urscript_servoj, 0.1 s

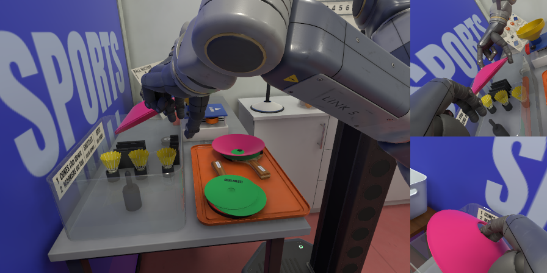R joints 36 78 -92 102 57 -42 66, 503 38 264, -7 51 -86, 95 31 11, 64, tips 15 7 124, 23 93 126, 6 78 125, -10 43 56, -22 41 51. L joints 71 54 -52 87 103 -92 -54, 458 280 299, 10 -38 -92, -42 82 -39, 30, tips 15 -24 124, 23 -70 125, 7 -69 125, -10 -40 66, -22 -39 60. Torso joints 689. Base. Camera 450 653 435, -7 -91 -40, -100 9 -3
servoj([0.6225, 1.3536, -1.6042, 1.7717, 0.9966, -0.7294, 1.1497]) # right
rq_move(86) # right
set_thumb([0.015, 0.007, 0.124]) # right
set_index([0.023, 0.093, 0.126]) # right
set_middle([0.006, 0.078, 0.125]) # right
set_ring([-0.010, 0.043, 0.056]) # right
set_little([-0.022, 0.041, 0.051]) # right
servoj([1.2372, 0.9404, -0.9087, 1.5241, 1.7987, -1.6085, -0.9340]) # left
rq_move(175) # left
set_thumb([0.015, -0.024, 0.124]) # left
set_index([0.023, -0.070, 0.125]) # left
set_middle([0.007, -0.069, 0.125]) # left
set_ring([-0.010, -0.040, 0.066]) # left
set_little([-0.022, -0.039, 0.060]) # left
set_torso([0.689])
set_base([0.000, 0.000, 0.0000])

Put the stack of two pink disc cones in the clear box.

servoj([0.5447, 1.4065, -1.6566, 1.6882, 0.9589, -0.7593, 1.0399]) # right
rq_move(125) # right
set_thumb([0.015, 0.015, 0.125]) # right
set_index([0.024, 0.091, 0.126]) # right
set_middle([0.006, 0.073, 0.124]) # right
set_little([-0.021, 0.041, 0.052]) # right
servoj([1.3503, 0.8554, -0.9134, 1.6284, 1.7510, -1.6556, -1.1120]) # left
set_ring([-0.010, -0.040, 0.065]) # left
set_little([-0.021, -0.039, 0.059]) # left
